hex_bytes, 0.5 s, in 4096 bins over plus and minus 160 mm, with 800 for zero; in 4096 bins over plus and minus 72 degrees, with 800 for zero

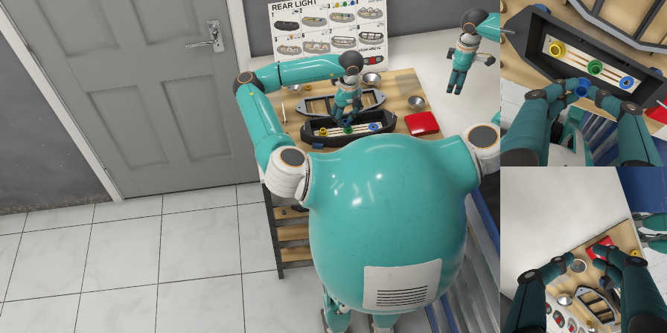R 512 1057 1070, 0 100 1, -41 1 -91, 27, tips 0 -23 145, 12 21 147, -12 21 146. L 173 1115 1014, -2 100 -1, 90 2 44, 10, tips 0 13 144, 12 -14 146, -12 -13 146. Base. Camera 2099, -10 79 61, 99 12 0

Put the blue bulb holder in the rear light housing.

800800800800800800C94800800800800800800800800800749CAA90A8017F25C0FFF80080980E8007F3807800800800800800800
